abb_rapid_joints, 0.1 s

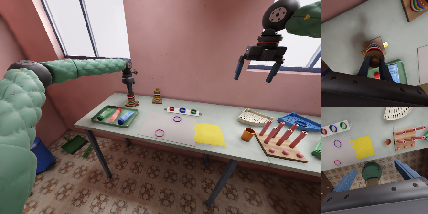R joints 121 49 -99 106 -67 98 -123, 711 -235 375, 0 0 -100, 0 -100 0, 110. L joints 105 48 -112 71 103 -83 167, 936 482 129, 0 0 -100, -56 -83 0, 27. Torso joints 563. Base. Camera 150 23 542, 81 21 -55, 25 -97 0
T_ROB_R: MoveAbsJ [120.9,49.3,-99.2,106.0,-67.2,98.2,-123.2], vmax, fine, tool0;
T_ROB_R: g_MoveTo 110.0;
T_ROB_L: MoveAbsJ [105.0,48.1,-112.1,71.4,102.8,-82.7,166.8], vmax, fine, tool0;
T_ROB_L: g_MoveTo 26.6;
Set_torso [563.1];
Set_base [0.0,0.0,0.0];

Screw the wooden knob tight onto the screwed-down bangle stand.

T_ROB_L: MoveAbsJ [104.5,48.2,-111.4,71.3,102.4,-82.9,156.5], vmax, fine, tool0;
T_ROB_L: g_MoveTo 18.7;
